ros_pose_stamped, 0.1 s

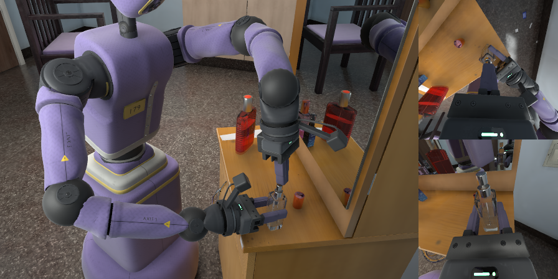R 513 6 656, 53 84 -8, 85 -53 0, 30. L 516 6 739, 17 0 -99, 0 -100 0, 0. Camera 703 -438 1134, -53 64 -56, 77 63 -1
right_pose: {position: {x: 0.5133, y: 0.0058, z: 0.6565}, orientation: {x: -0.644, y: -0.356, z: -0.593, w: 0.327}}
right_gripper: {position: 0.0298}
left_pose: {position: {x: 0.5162, y: 0.0062, z: 0.7391}, orientation: {x: -0.996, y: 0.000, z: -0.085, w: 0.001}}
left_gripper: {position: 0.0000}

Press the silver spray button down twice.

right_pose: {position: {x: 0.5133, y: 0.0055, z: 0.6567}, orientation: {x: -0.644, y: -0.356, z: -0.593, w: 0.327}}
right_gripper: {position: 0.0007}
left_pose: {position: {x: 0.5165, y: 0.0066, z: 0.7385}, orientation: {x: -0.996, y: 0.000, z: -0.085, w: 0.001}}
left_gripper: {position: 0.0004}
